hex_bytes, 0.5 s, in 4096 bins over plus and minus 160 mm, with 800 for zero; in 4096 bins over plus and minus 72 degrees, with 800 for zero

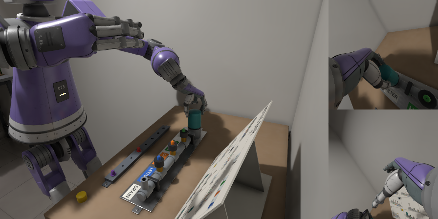R -101 40 425, 51 24 83, 85 -30 -43, 96, tips 15 -12 123, 21 106 124, 4 106 125, -13 107 122. L 113 385 797, 0 100 0, -91 0 -42, 51, tips 15 -13 124, 24 -79 125, 6 -79 126, -9 -40 65. Base. Camera 1356, -2 42 91, 100 4 0

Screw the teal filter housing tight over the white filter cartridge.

8008008008008008000008008008008008008008008008008008008008067FE80A801800AA0A4A80579D7ED7FB83A7F78008437F17FA7FF7CA800800800
